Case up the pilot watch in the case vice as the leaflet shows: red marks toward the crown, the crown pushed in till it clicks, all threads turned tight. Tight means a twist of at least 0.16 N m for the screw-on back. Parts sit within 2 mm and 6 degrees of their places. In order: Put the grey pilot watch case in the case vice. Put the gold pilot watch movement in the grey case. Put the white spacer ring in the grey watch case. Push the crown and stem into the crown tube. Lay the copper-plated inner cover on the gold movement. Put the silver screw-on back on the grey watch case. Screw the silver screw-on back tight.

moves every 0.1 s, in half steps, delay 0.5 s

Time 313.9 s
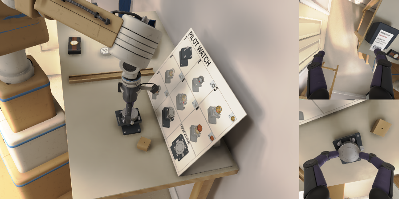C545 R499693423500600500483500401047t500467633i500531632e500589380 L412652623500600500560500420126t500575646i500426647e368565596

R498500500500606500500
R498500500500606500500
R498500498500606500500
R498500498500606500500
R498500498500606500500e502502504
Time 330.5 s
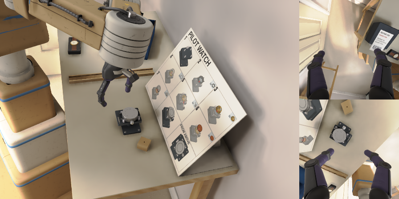C545 R488669421501600500429501430080t500452646i500548646e495582372 L412652623500600500560500420126t500575646i500426647e368565596

hold
hold
hold
hold
hold
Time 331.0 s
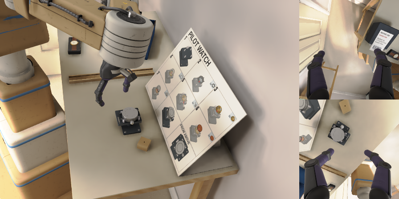C545 R486669420500600500429500430080t500452646i500548646e496582372 L412652623500600500560500420126t500575646i500426647e368565596

hold
hold
hold
hold
hold
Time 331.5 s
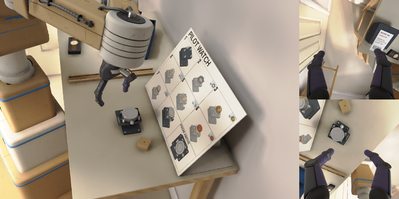C545 R486669420500600500429500430080t500452646i500548646e496582372 L412652623500600500560500420126t500575646i500426647e368565596

hold
hold
hold
hold
hold
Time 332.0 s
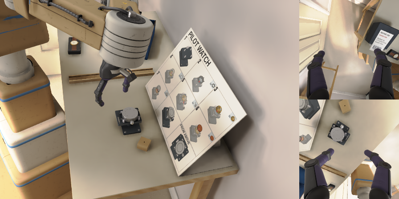C545 R486669420500600500429500430080t500452646i500548646e496582372 L412652623500600500560500420126t500575646i500426647e368565596

done
